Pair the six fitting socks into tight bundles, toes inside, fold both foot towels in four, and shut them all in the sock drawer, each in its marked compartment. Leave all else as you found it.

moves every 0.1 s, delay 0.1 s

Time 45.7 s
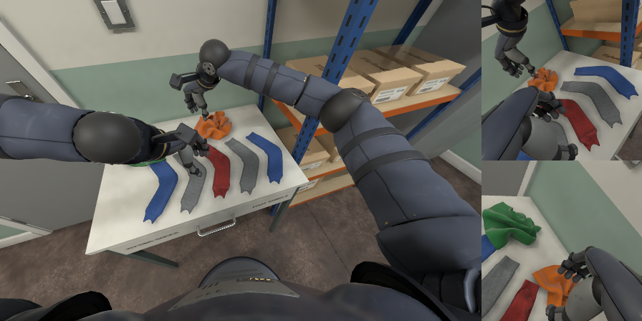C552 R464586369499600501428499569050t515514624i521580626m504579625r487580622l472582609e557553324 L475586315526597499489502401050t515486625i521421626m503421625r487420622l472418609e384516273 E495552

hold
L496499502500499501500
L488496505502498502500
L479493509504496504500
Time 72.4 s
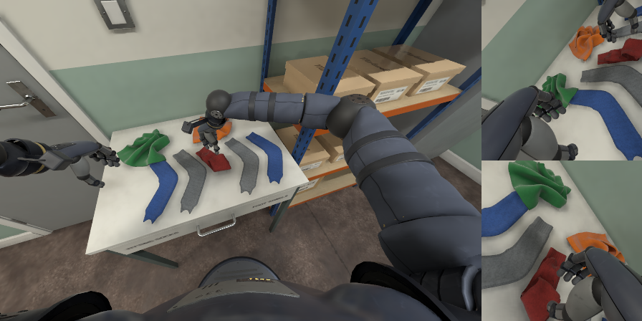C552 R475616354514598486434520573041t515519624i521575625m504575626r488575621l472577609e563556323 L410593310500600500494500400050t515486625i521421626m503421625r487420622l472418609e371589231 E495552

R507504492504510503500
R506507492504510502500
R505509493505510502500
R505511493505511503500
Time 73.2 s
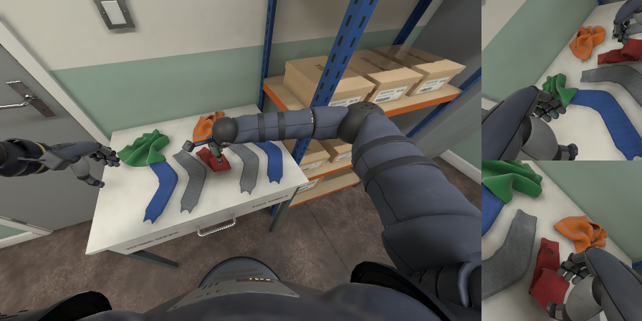C552 R479624348502600497460504592042t515518624i521575625m504575626r487576621l472578609e569562323 L410593310500600500494500400050t515486625i521421626m503421625r487420622l472418609e371589231 E495552

R501519496507505502500
R501523496507502502500
R501522497506500503500
R501514498504500502500
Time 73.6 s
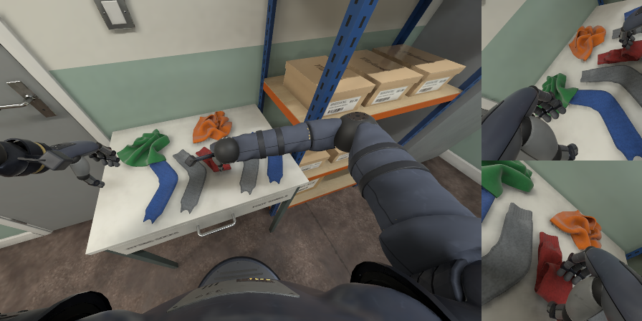C552 R479633347498600507466493594042t515518624i521575625m504575626r487576621l472578609e569569321 L410593310500600500494500400050t515486625i521421626m503421625r487420622l472418609e371589231 E495552

R501505499
hold
hold
Rm500500499
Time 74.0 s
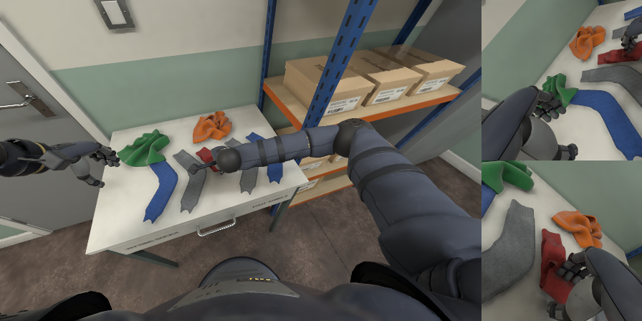C552 R479635347496599510466490594042t515518624i521576625m504575626r487576621l472578609e569570321 L410593310500600500494500400050t515486625i521421626m503421625r487420622l472418609e371589231 E495552

R500502500
hold
R500502500
hold
R500502500
hold
R500502500m500500501
hold
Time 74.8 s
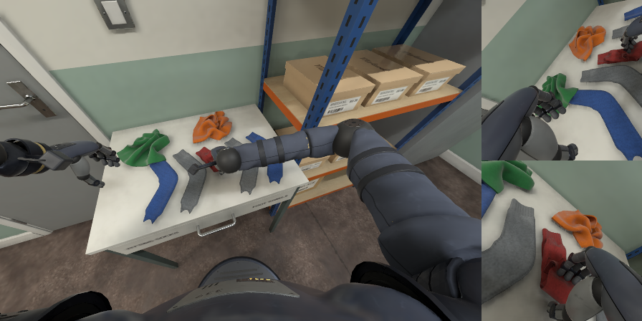C552 R479635347496599510466490594042t515518624i521575625m504575625r487576621l472578609e569570321 L410593310500600500494500400050t515486625i521421626m503421625r487420622l472418609e371589231 E495552

hold
Rt500502500i500498500m500497500r500498500l500497500
Rt500505500i500495500m500495500r500495500l500495500
R501502499499500499500m500495500l500495500
R501502498498500499500t500504500i500496500m500495500r500496500l500495500
Rt500504500i500495500m500495500r500496500l500495500
R501502499498500499500t500504500m500495500r500496500l500495500
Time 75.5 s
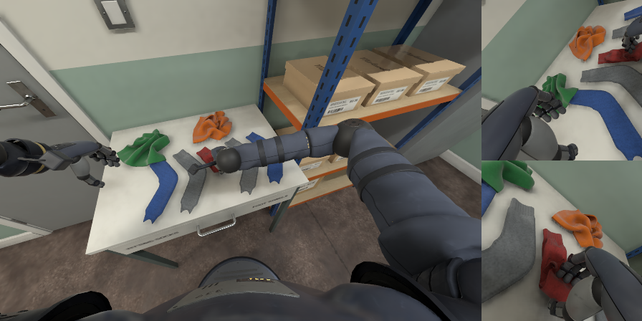C552 R479635347497600509466491594032t515523624i521571625m504570625r488570621l472571609e569570321 L410593310500600500494500400050t515486625i521421626m503421625r487420622l472418609e371589231 E495552

R501503499t500504500i500495500m500495500r500496500l500495500
R500503498498500500500t500504500i500495500m500495500r500496500l500495500
Rt500504500i500495500m500494500r500496500l501495500
R501503498498500499500t500505500i500495500m500494500r500496500l501495500
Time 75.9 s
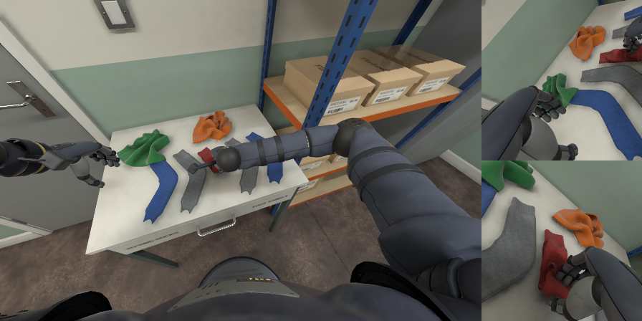C552 R479635346497600507466492594022t515528624i521566625m504564626r488565621l472564609e569570321 L410593310500600500494500400050t515486625i521421626m503421625r487420622l472418609e371589231 E495552

Rt500505500i500495500m500494500r500496500l500495500
R501503498498500499500t500505500i500495500m500494500r500496500l500495500
Rt500506500i500494500m500494500r500496500l500495500
R501504498498499499500t499506500i500494500m500493499r500496500l500495500
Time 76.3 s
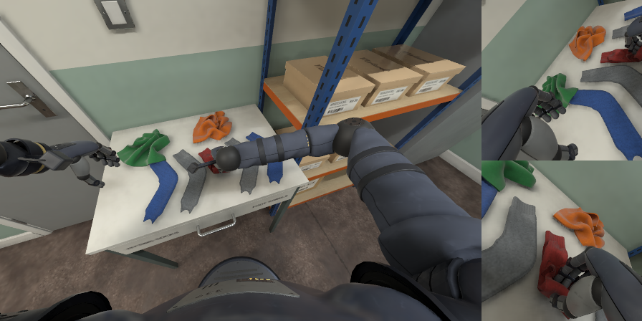C552 R480635346498600506466494594013t516532625i521561626m504559626r488559621l472558609e569570322 L410593310500600500494500400050t515486625i521421626m503421625r487420622l472418609e371589231 E495552

R501504498t499507500i500493500m500492499r500496500l500495500
R501503498497500499500t500508499i500492499m500498499r500496500l500495500
Rt500505499i500491499r500496500l500495500
Rt501517495i499491497m501494497r500492500
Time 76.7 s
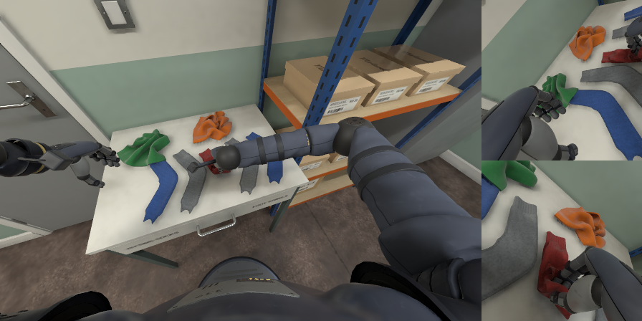C552 R480635345499600504466496594007t515534626i521556627m504556626r488554621l472551609e568569322 L410593310500600500494500400050t515486625i521421626m503421625r487420622l472418609e371589231 E495552

Rt503530488i499484493m501489496
Rt505541479i498479489m501487494
Rt505541479i498478489m501487494
hold
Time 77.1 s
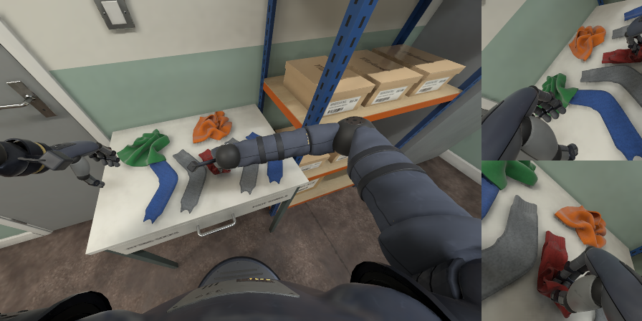C552 R480635345499600503466496594003t515537625i521555626m505555626r487548622l472549609e568569322 L410593310500600500494500400050t515486625i521421626m503421625r487420622l472418609e371589231 E495552

hold
R501503499
R501503499
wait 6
R500498501496499498500
R499493502493497497500
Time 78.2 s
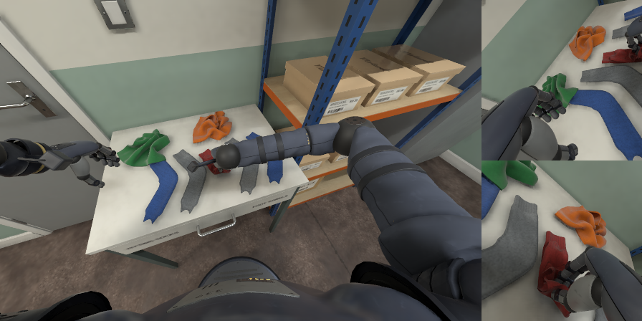C552 R480635345499600503465497594003t515537625i520556626m505555626r487548622l472549609e568568322 L410593310500600500494500400050t515486625i521421626m503421625r487420622l472418609e371589231 E495552

R498490504492496497500
R496488505492496497500
R495488505491495497500
R495489506491495496500
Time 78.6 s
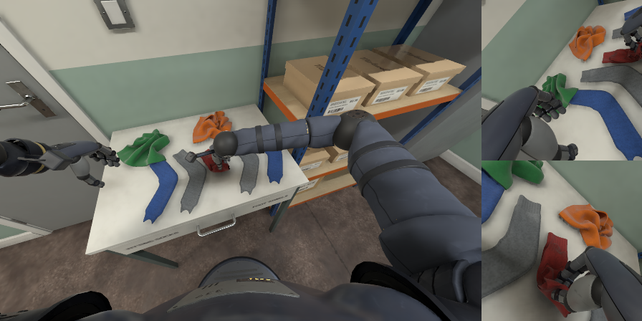C552 R479631346504599490460511591003t515537625i520556626m505555626r487547622l472549609e566563323 L410593310500600500494500400050t515486625i521421626m503421625r487420622l472418609e371589231 E495552

R494490509492495496500
R492491510492495496500
R490492512492495496500
R489494513492494496500
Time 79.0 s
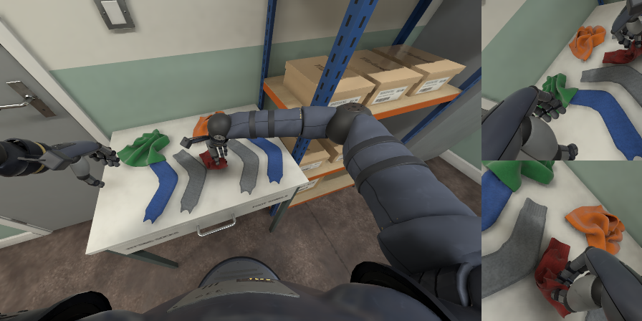C552 R476626350512597478454525585003t515537625i520556626m505555626r487547622l472549609e559560323 L410593310500600500494500400050t515486625i521421626m503421625r487420622l472418609e371589231 E495552

R489498513491494495500
R489501513492494495500
R489504513492494495500m500487494
R490505513492495495500
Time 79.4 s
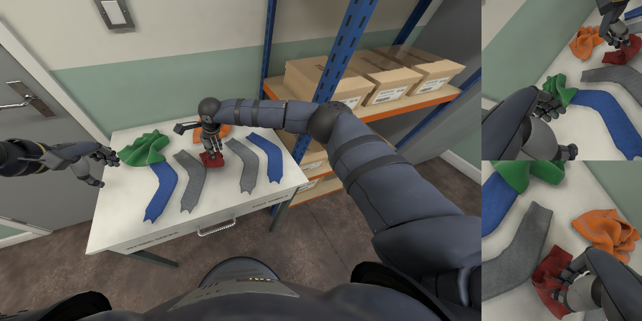C552 R472626355521592468449539577003t516537625i520555626m505554626r487547622l472549609e547561323 L410593310500600500494500400050t515486625i521421626m503421625r487420622l472418609e371588231 E495552

R491506510493495495500
R493507508495494495500
R494510506496495496500
R495511505496495497500
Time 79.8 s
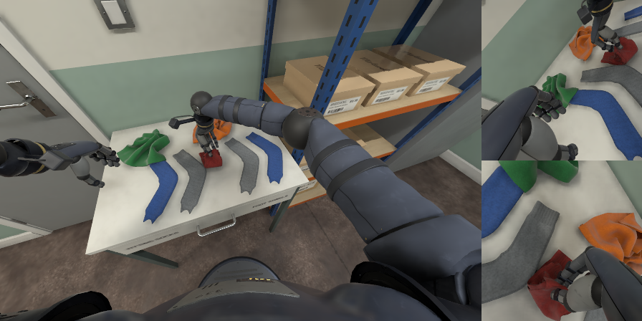C552 R468628359531586461446550568003t516537625i520555626m506554626r487547621l472549609e532564319 L410593310500600500494500400050t515486625i521421626m503421625r487420622l472418609e371589231 E495552

R497512504496495497500
R498511503497496497500
R499507501
R500502500500499499500
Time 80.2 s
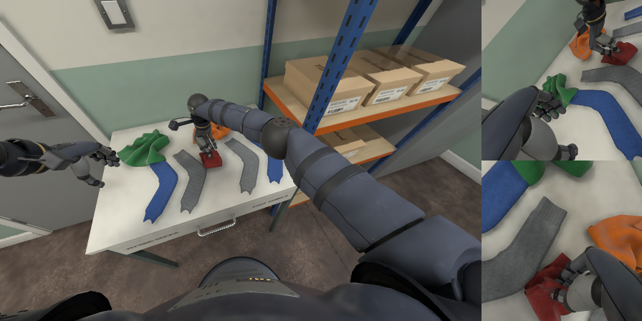C552 R467633360537583458445556561003t516537625i520555626m506554626r487547621l472549609e522566315 L410593310500600500494500400050t515486625i521421626m503421625r487420622l472418609e371589231 E495552

hold
L501500500
hold
hold
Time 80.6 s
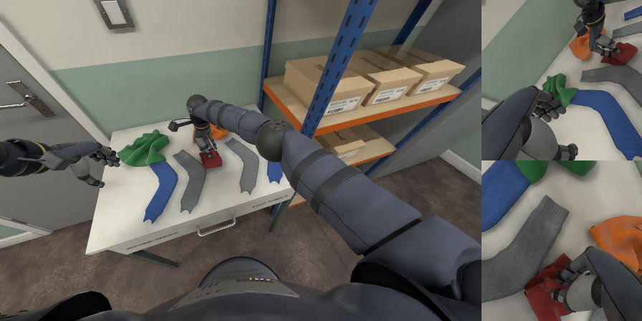C552 R467633360538583458445556561003t516537625i520555626m506554626r487547621l472549609e522566314 L410593310500600500494500400050t515486625i521421626m503421625r487420622l472418609e371589231 E495552

hold
R501497499t503536483i500481492m499491495r500502501l500502500
R503494498t500515493i501496497m498502498r500508501l498511501
R503493498500500501500t499492498i502510499m499514499r498526502l499523501
R502492499501500502500t500482500i503517500m500518500r499527501l501523500
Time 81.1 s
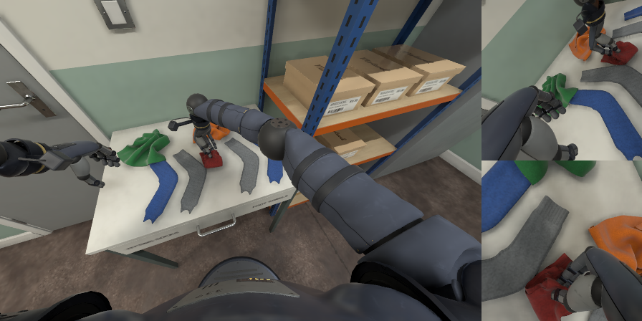C552 R468631360538583458444556561005t516538625i519558626m504557625r487553622l471556610e525565316 L410593310500600500494500400050t515486625i521421626m503421625r487420622l472418609e371589231 E495552

R499490501503500502500t499479500i501518499m500516499r501517499
R497489503503500503500t500487500i501510500m500509500l501507499
R495490504503500504500t500496500i500503500m500503500
R496490505504500504500t500501500i500499500r500500499
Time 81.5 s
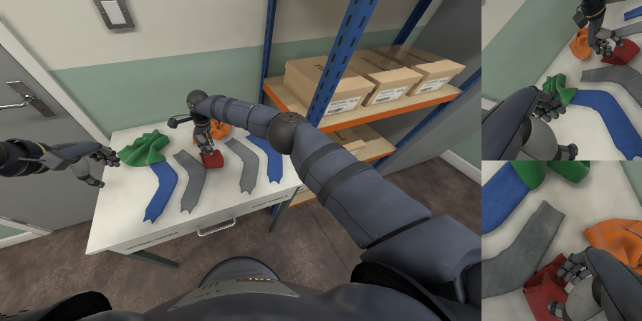C552 R467627361534586462442552563042t515518624i521576625m504575625r488575622l472576610e529563318 L410593310500600500494500400050t515486625i521421626m503421625r487420622l472418609e371589231 E495552

R498489503505500504500e514498505
R500489501506500505500i500499500
R502489499506500505500
R503489498506500506500
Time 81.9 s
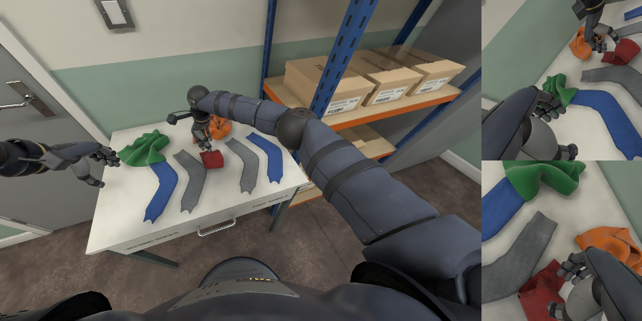C552 R466623362528591469439542567040t515519624i521574625m504575625r488575621l472577609e537561321 L410593310500600500494500400050t515486625i521421626m503421625r487420622l472418609e371589231 E495552

R503489497506500506500
R504489496506500506500
R504490495505500505500
R505491495505500505500
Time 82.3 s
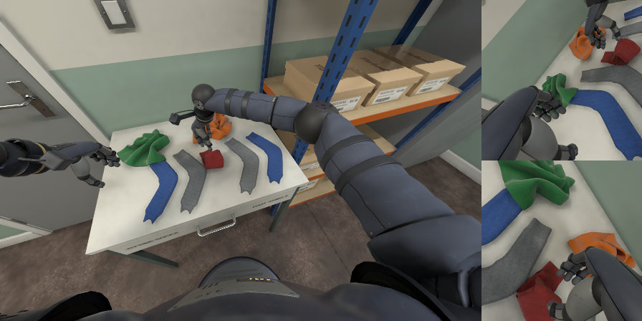C552 R467618361520595478436530570040t515519624i521574625m504575625r488575621l472577609e548559323 L410593310500600500494500400050t515486625i521421626m503421625r487420622l472418609e371589231 E495552

R505492494505500505500
R505493494504500504500
R503495497502500502500
hold
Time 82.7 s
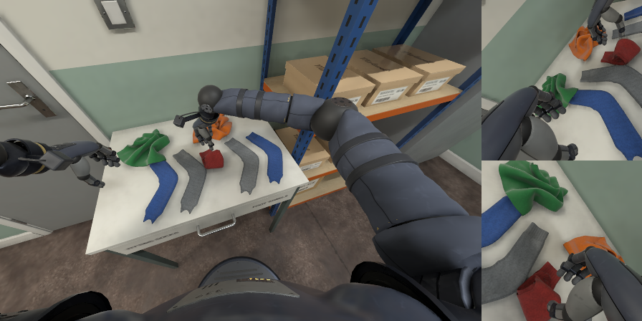C552 R468615359514598484434521572040t515519624i521574625m504575625r488575621l472577609e555558324 L410593310500600500494500400050t515486625i521421626m503421625r487420622l472418609e371589231 E495552

R500500500
hold
R500500499500501500500t500499500i500501500m500501500r500501500l501501500
R502501496502504501500
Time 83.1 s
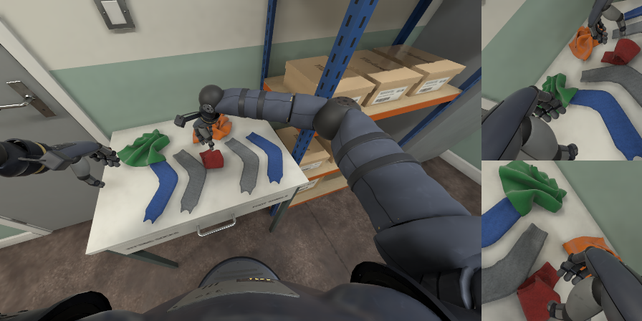C552 R469615359514598484434521572040t515519624i521574625m504575625r488575621l472577609e555558324 L410593310500600500494500400050t515486625i521421626m503421625r487420622l472418609e371589231 E495552

R503501493503507502500
R504502491504508502500
R504505490504509502500
R504507490504510503500
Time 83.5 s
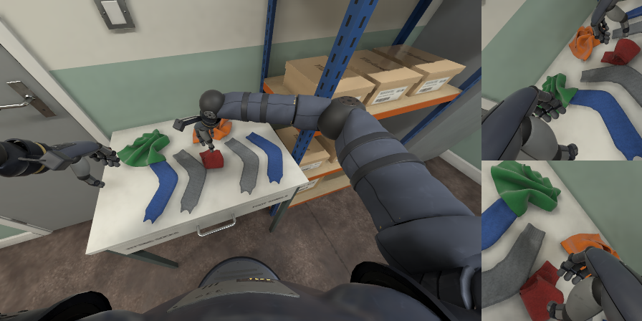C552 R470616356510599488442515580042t515519624i521575625m504576625r488576621l473578609e559558324 L410593310500600500494500400050t515486625i521421626m503421625r487420622l472418609e371589231 E495552

R504509491505511503500
R504511492505511502500
R503513492505511502500
R503515493505512503500
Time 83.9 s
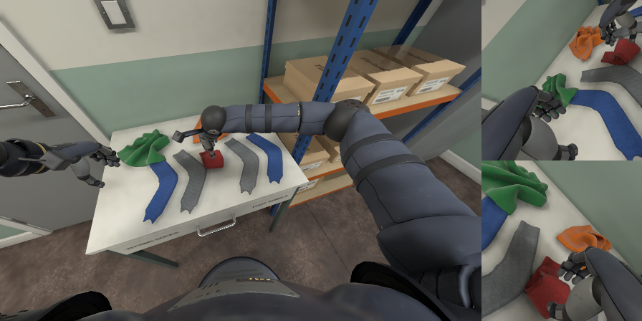C552 R471620352504600494455507589042t515519624i521575625m504576625r488576621l473578609e561561323 L410593310500600500494500400050t515486625i521421626m503421625r487420622l472418609e371589231 E495552

R502516494505511503500
R502517495506508502500
R501520495507504503500
R501522496508502503500
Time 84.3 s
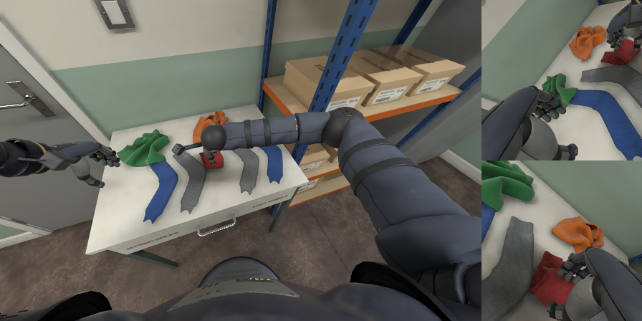C552 R472627350500600503468497595042t515519624i521575625m504576625r488576621l473578609e561566323 L410593310500600500494500400050t515486625i521421626m503421625r487420622l472418609e371589231 E495552

R502523496508501502500
R501515498505500501500
hold
hold
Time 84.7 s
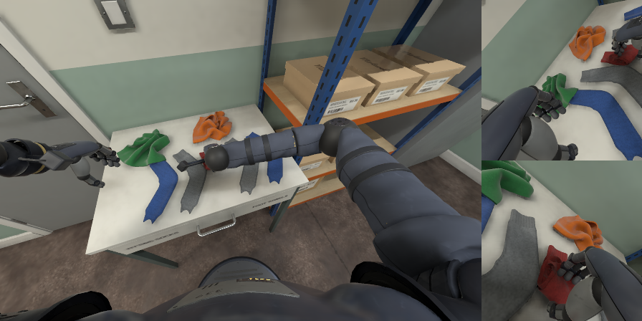C552 R472634350496599512469487594042t515519624i521575625m504576625r488576621l473578609e561571322 L410593310500600500494500400050t515486625i521421626m503421625r487420622l472418609e371589231 E495552

hold
Rm500499501
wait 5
Rm499500500
hold
hold
Rt500503500i500497500m500497500r500497500l500498500
R501503499t500505500i500496500m500495500r500495500l500496500
R501503498498500500500i500496500
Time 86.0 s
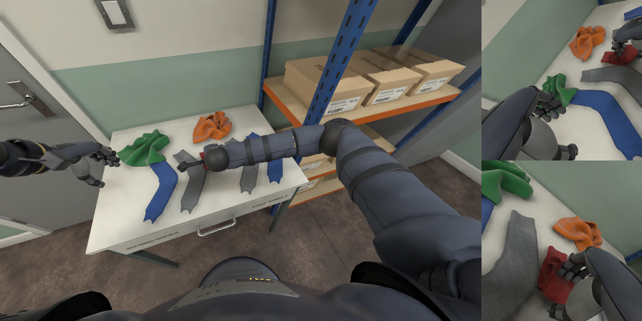C552 R472634350496599513469487594039t515520624i521574625m504574625r488574621l473576609e561571322 L410593310500600500494500400050t515486625i521421626m503421625r487420622l472418609e371589231 E495552

R501503498497500499500t500504500i500496500m500495500r500496500l500496500
R501503498t500503500i500496500m500495500r500496500l500496500
R501503497497500499500t500503500i500495500r500496500l500496500
R502503497t500504500i500495500m500495500r500496500l500495500
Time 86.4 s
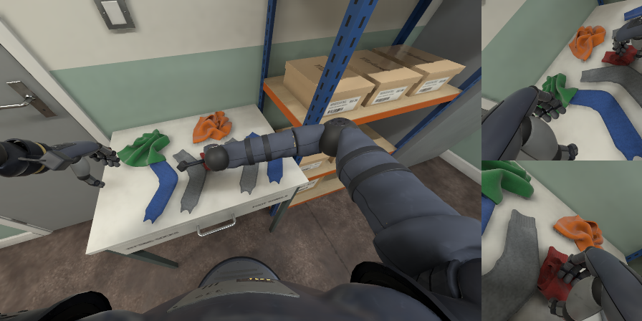C552 R472634349497599511470489595030t515525624i521570625m504569625r488568621l473571609e561570322 L410593310500600500494500400050t515486625i521421626m503421625r487420622l472418609e371589231 E495552

R502504498497500499500i500495500r500496500l500495500
R502504498t500504500i500495500m500496500r500496500l500495500
R501504497497500499500t500504500i500495500m500496500r500496500l500494500
R501504497t500504500i500494500m500496501r500496500l500494500
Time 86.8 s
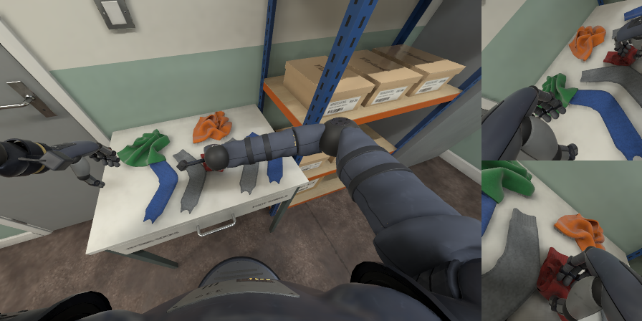C552 R472634348497600509470491595021t515529624i521565626m504565625r488563621l473565609e561570322 L410593310500600500494500400050t515486625i521421626m503421625r487420622l472418609e371589231 E495552

R501503497497499499500t500504500i500494500m500496501r500496500l500494500
R502504497t500504500i501494500m500496501r500496500l500494500
R502504497497500499500t500505500i501493499m500495500r500496500l500494500
Rt500505500i500493499m500495500r500495500l500494500
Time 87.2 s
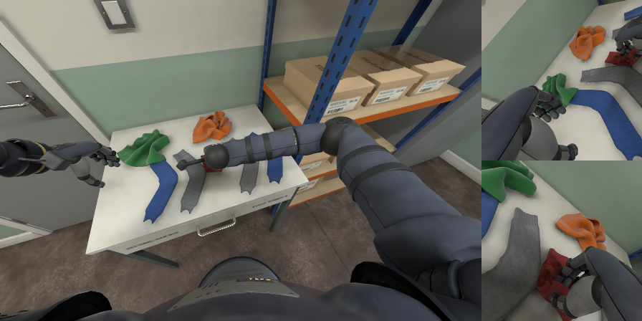C552 R473634347498600507469493595012t515533625i521560626m504560625r488558621l472557610e561570322 L410593310500600500494500400050t515486625i521421626m503421625r487420622l472418609e371589231 E495552

R501504497497500499500t500506500i500493500m500495500r500495500l500494500
R501503497497500499500t500507499m500495500r500495500l500495500
Rt500508499i500498499m500495500r500495500
Rt500508499m500494500r500495500
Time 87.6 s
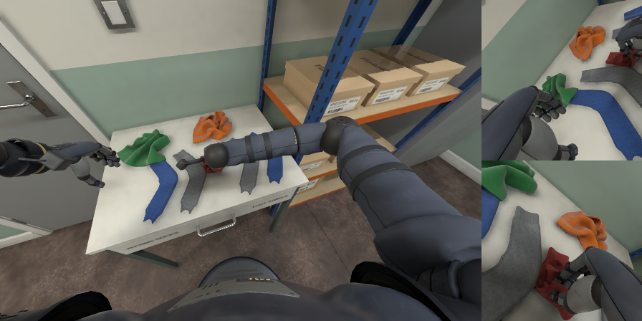C552 R473634347498600505469495595004t515536625i521555627m504555626r488552622l472550610e561569322 L410593310500600500494500400050t515486625i521421626m503421625r487420622l472418609e371589231 E495552

R501503499t500503499m500494500r500495500
Rt500509497i499494498m501497498
Rt502523491i499486495m501494496
Rt504536484i498480492m501491495
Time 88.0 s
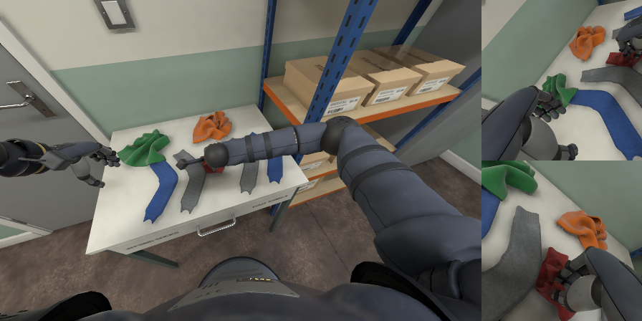C552 R473634346499600504469495595002t515537625i521556626m504553626r487547622l472549610e561569322 L410593310500600500494500400050t515486625i521421626m503421625r487420622l472418609e371589231 E495552

Rt505540479i498478490m501489494
hold
Ri493481491
hold
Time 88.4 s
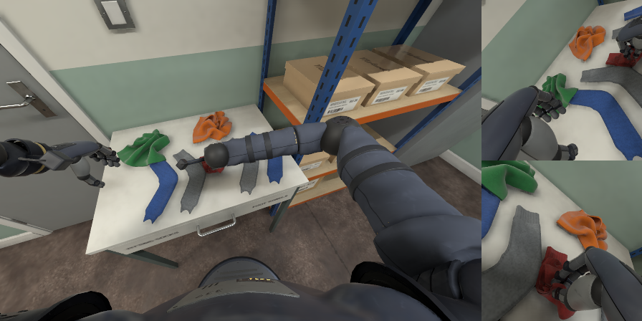C552 R473634346499600504469496595000t514540625i523553626m504553626r487547622l472549610e561569322 L410593310500600500494500400050t515486625i521421626m503421625r487420622l472418609e371589231 E495552

hold
Ri497479490m501488494
hold
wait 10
R500498503496499498500
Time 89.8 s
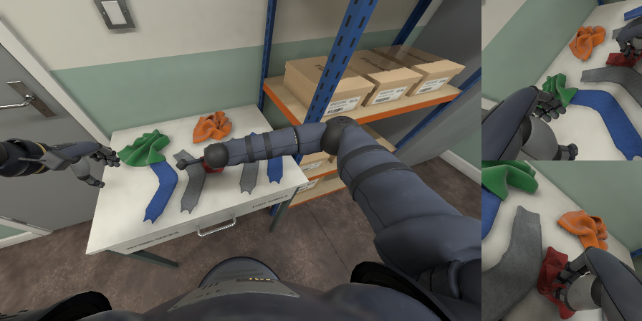C552 R473634346498600504469496595000t514540625i521554626m503553626r487547622l472549610e561569322 L410593310500600500494500400050t515486625i521421626m503421625r487420622l472418609e371589231 E495552

R500493504492498497500
R498491505490497496500
R497490506490496496500
R496489508490496497500
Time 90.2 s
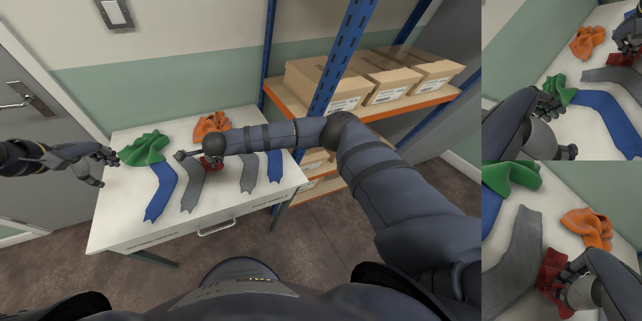C552 R472630347504600491465510593000t514540625i521554626m503553626r487547622l472549610e559565323 L410593310500600500494500400050t515486625i521421626m503421625r487420622l472418609e371589231 E495552

R496490509490497497500
R494490512490497496500
R492492514490496496500
R491494515491496496500
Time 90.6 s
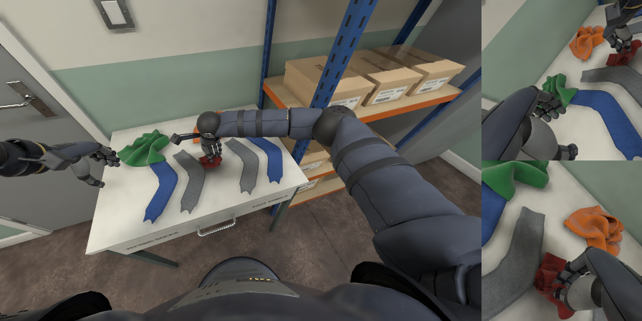C552 R470626352510597476461526589000t514540625i521554626m504553626r487547622l472549610e553562323 L410593310500600500494500400050t515486625i521421626m503421625r487420622l472418609e371589231 E495552

R491497516491496496500
R491500516491496496500
R491503516491496495500
R491505515491496495500
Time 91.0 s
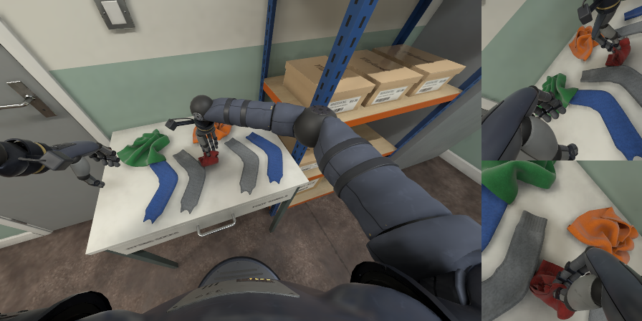C552 R466626358519591464459541581000t514540625i521554626m504553626r487547622l472549610e540563321 L410593310500600500494500400050t515486625i521421626m503421625r487420622l472418609e371589231 E495552

R492506513492496496500
R494508511493496496500i498478490
R496509508494496497500
R498507504497498498500
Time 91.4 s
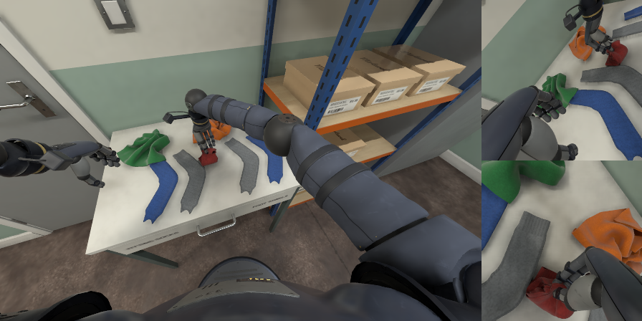C552 R464629363526585454456553573000t514540625i522554626m504553626r487547622l472549610e521564315 L410593310500600500494500400050t515486625i521421626m503421625r487420622l472418609e371589231 E495552

R500505502499499499500
hold
hold
hold
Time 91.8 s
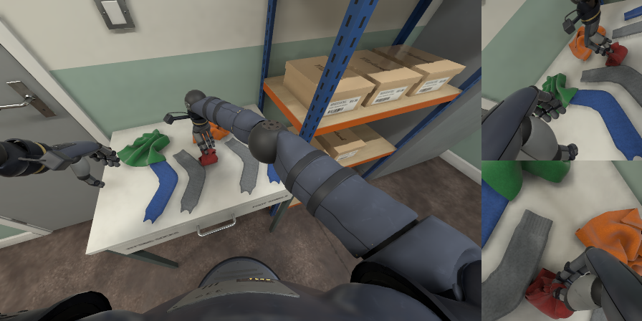C552 R463630363528584454456554572000t514540625i522554626m504553626r487547622l472549610e517565312 L410593310500600500494500400050t515486625i521421626m503421625r487420622l472418609e371589231 E495552

hold
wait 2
R501500500
hold
R501500500
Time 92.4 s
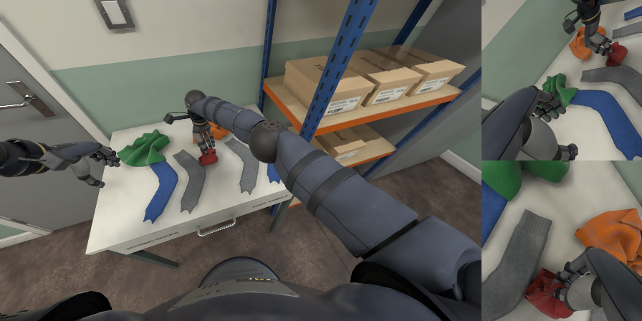C552 R464630363528584454456554572000t514540625i522554626m504553626r487547622l472549610e518565313 L410593310500600500494500400050t515486625i521421626m503421625r487420622l472418609e371589231 E495552

hold
hold
hold
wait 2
R501497499499499499500t506537480
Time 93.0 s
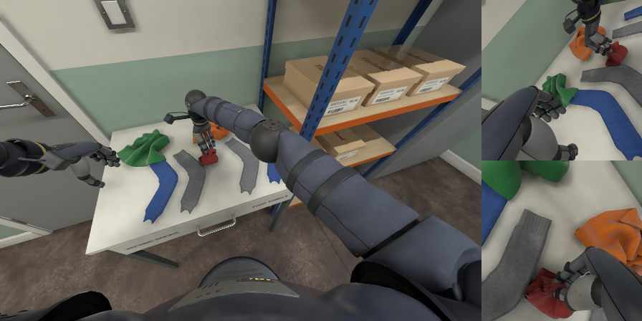C552 R464630363528584454456554572000t514540625i522554626m504553626r487547622l472549610e518565313 L410593310500600500494500400050t515486625i521421626m503421625r487420622l472418609e371589231 E495552

R501494498499498498500t504528486i498485493m501494496r499505501l499504500
R499493500500499500500t502504496i499503498m500508499r499514501l498514501
R498492503502499502500t501483500i499517500m500517500r500524501l500525500
R498490505504500502500t501477501i499517500m500514500r501524501l501519500
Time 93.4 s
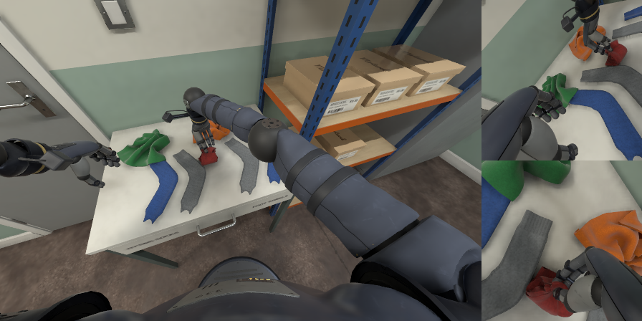C552 R463627364528585455455553571008t515538623i522560625m504561625r487561623l470563611e518563313 L410593310500600500494500400050t515486625i521421626m503421625r487420622l472418609e371589231 E495552

R498489505505500502500t500478501i499517499m500514500r501513499
R498489504505500503500t500491500i499507499m500507500r500505498l501506499
R499489501506500504500i500502500
R501489499507500505500t500501500r500501500
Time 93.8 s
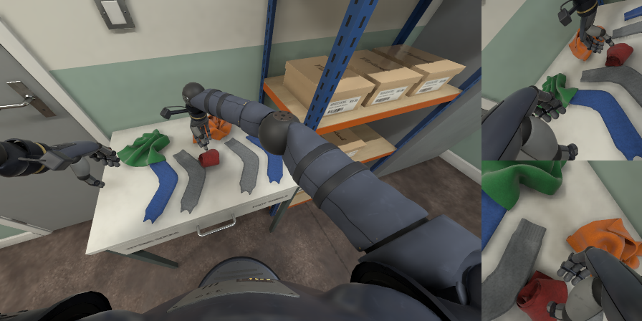C552 R462623365525589462453545576041t515518624i521575625m504574625r487575621l472576609e526561317 L410593310500600500494500400050t515486625i521421626m503421625r487420622l472418609e371589231 E495552

R503488498507500505500
R503488497507500505500
R503489495507500505500
R503490494507500505500
